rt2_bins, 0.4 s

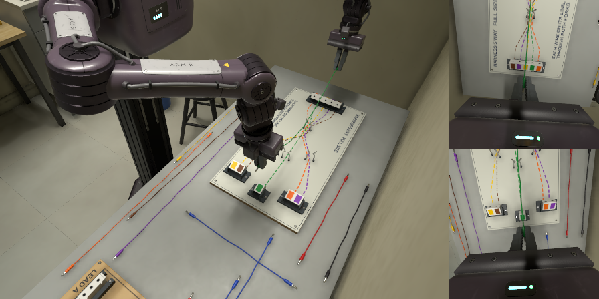R 523 -119 180, 5 17 -98, 100 -2 4, 6. L 528 443 180, 5 -18 -98, -100 0 -5, 6. Base. Camera 735 -578 772, -39 55 -74, 82 57 -1

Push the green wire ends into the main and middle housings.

0 128 128 128 128 128 128 255 128 128 128 128 128 128 255 128 128 128
